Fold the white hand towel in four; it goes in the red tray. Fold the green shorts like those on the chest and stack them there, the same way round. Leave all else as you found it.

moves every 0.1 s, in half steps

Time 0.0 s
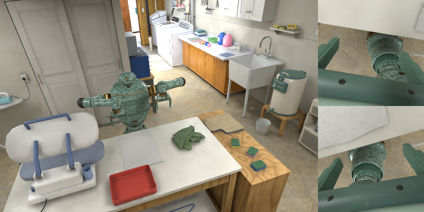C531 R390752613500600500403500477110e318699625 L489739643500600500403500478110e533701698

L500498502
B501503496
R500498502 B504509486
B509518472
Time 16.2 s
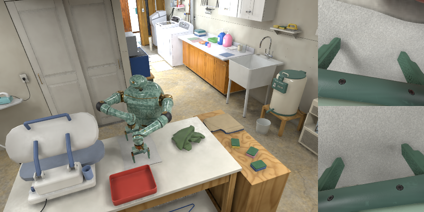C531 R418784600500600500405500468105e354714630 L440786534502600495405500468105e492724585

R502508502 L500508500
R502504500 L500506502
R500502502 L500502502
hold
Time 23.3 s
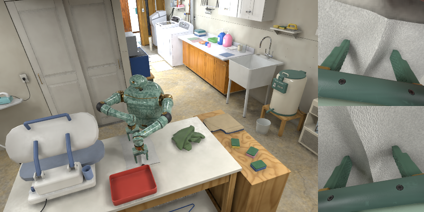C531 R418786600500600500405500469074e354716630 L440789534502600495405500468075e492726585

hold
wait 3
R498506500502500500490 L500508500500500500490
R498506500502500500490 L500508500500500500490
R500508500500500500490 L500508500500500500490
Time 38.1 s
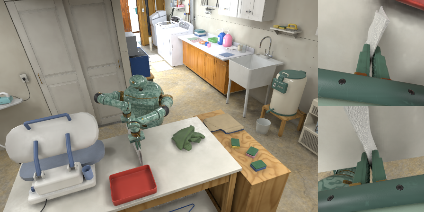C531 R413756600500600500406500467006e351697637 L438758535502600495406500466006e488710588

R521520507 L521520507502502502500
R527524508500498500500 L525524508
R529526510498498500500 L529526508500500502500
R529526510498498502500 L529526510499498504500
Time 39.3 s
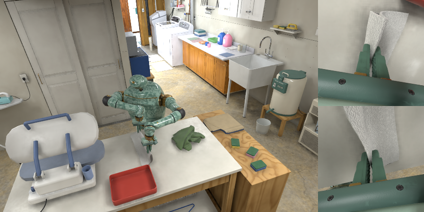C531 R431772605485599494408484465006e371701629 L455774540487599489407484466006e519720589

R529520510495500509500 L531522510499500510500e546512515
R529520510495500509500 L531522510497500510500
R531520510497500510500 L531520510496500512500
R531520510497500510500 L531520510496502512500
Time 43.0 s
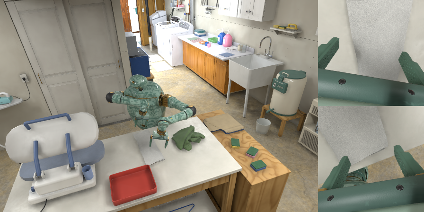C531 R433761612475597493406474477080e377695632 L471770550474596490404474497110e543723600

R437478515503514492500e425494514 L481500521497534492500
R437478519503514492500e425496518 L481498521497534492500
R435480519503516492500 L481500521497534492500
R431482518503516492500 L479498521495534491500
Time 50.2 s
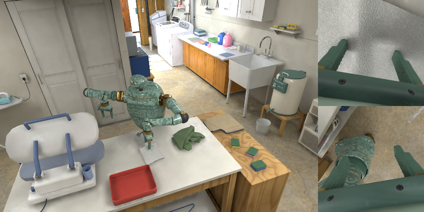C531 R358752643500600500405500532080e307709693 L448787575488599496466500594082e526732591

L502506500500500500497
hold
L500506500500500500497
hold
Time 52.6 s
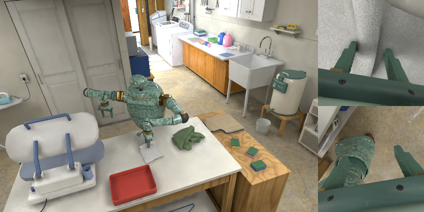C531 R358752643500600500405500532080e307709693 L448787575488599496465500594050e527732591

L502506500500500500497
hold
L500506500500500500497
hold
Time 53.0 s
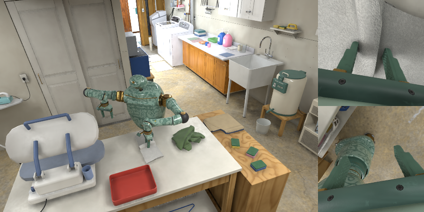C531 R358752643500600500405500532080e307709693 L448787575488599495466500594045e527732591

L502506500500500498497
hold
L500506500500500500497
hold
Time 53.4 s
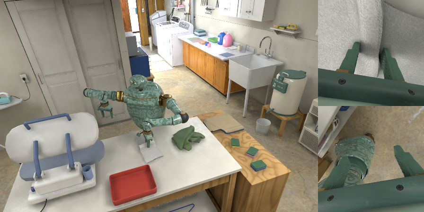C531 R358752643500600500405500532080e307709692 L448787575488599496466500594040e526732591

L502506500500500500497
hold
L502506500500500500497
hold
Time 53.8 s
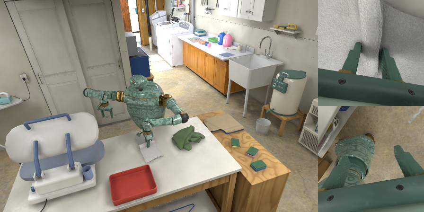C531 R358752643500600500405500532080e307709693 L448787575488599495466500594035e526732591

L502506500500500500497
hold
L500506500500500500497
hold
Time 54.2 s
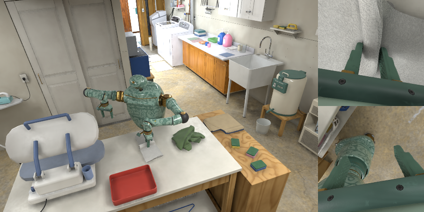C531 R358752643500600500405500532080e307709693 L448787575488599495466500594030e527732591

L502506500500500500497
hold
L502506500500500500497
hold
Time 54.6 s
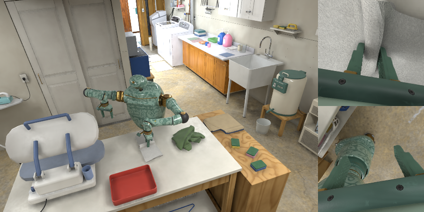C531 R358752643500600500405500532080e307709693 L449787575488599495466500594025e527732591

L500506500500500500497
hold
L502506500500500498497
hold
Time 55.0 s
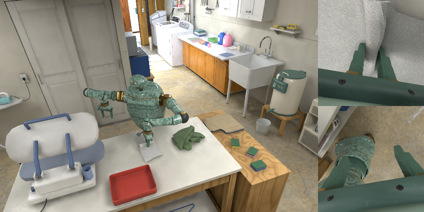C531 R358752643500600500405500532080e307709693 L448787575488599495465500594021e526732591

hold
hold
hold
L500506500500500500490
L502506500500500500490
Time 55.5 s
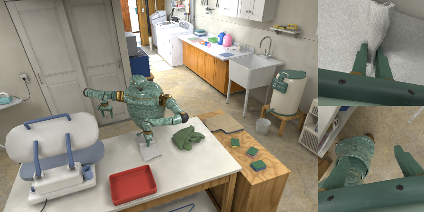C531 R358752643500600500405500532080e307709693 L448787575489599495465500594014e526731591

L502506500500500500493
L500506500500500500493
L500506500502500500494
L502506500502500500494
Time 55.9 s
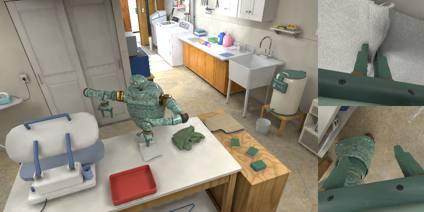C531 R358751643500600500405500532080e307709693 L448787575488599496465500594012e526731591

L502506500500500500494
hold
hold
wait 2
L502496500
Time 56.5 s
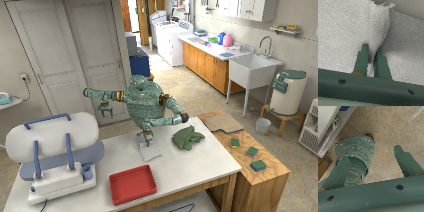C531 R358752643500600500405500532080e307709693 L449787575488599496465500594012e526732591

L502482500
L502464500500500502500
L500450502
L500444502
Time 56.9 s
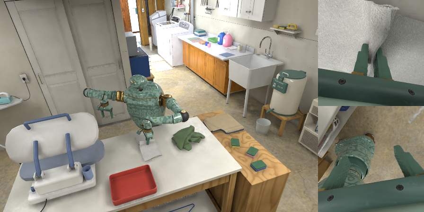C531 R358752642500600500405500532080e307709693 L449782575487599496465500594011e527728591

L500442500500500500500
L500442500500498500500
L502444500
L502444498498498502500
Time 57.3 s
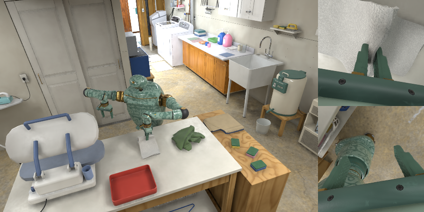C531 R358752642500600500405500532080e307709693 L449770575487599495464500593011e527721591

L501444496498496502500
L501446494500494500500
L501444494500494500500
L503444492500494502500
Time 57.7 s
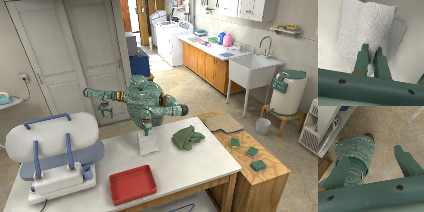C531 R358752642500600500405500532080e307709693 L449757574487599494460500592011e526714593

L503446490500492502500
L504446484500488500500
L503448480498484500500
L504454472498478502500
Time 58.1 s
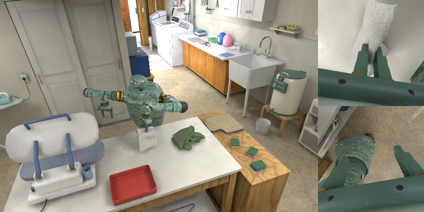C531 R358752642500600500405500532080e307709693 L450747571486599494454499589011e525707594

L505460464498472502500
L504466460498468502500
L504472460498468502500
L504474458498468502500
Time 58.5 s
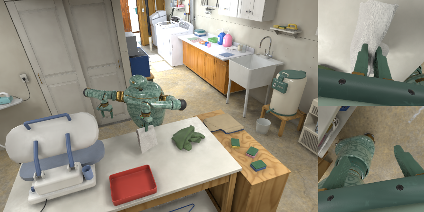C531 R358752642500600500405500532080e307709693 L450739563487599490437500578011e523703595

L504480458498468502500
L504484458496468501500
L504486460496468501500
L504488460498468502500
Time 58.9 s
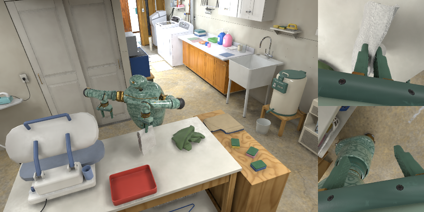C531 R358752642500600500405500532080e307709693 L451735553489598485420500560011e519700595

L504488460498468502500
L504490460498468500500
L504492458498468500500
L504494458498468502500
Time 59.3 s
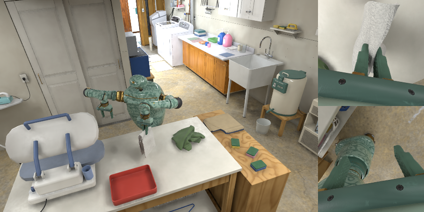C531 R358752642500600500405500532080e307709693 L452733544492598483408500540010e514698594

L504494460496468501500
L503496468496472499500
L501498476498480500500
L502498488
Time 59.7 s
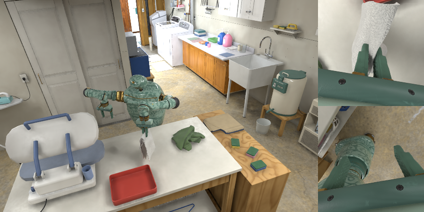C531 R358752642500600500405500532080e307709693 L452732537495598480403500523010e509697593

hold
L502498502500498500500
hold
hold
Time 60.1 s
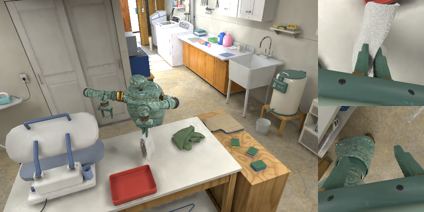C531 R358752642500600500405500532080e307709693 L453732536496598480402500521010e509697593

L500498500500498500500
hold
hold
hold
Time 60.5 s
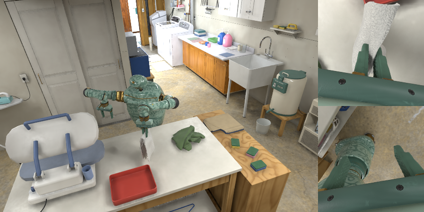C531 R358752642500600500405500532080e307709693 L453732536496598480402500521010e508697593

hold
hold
hold
hold
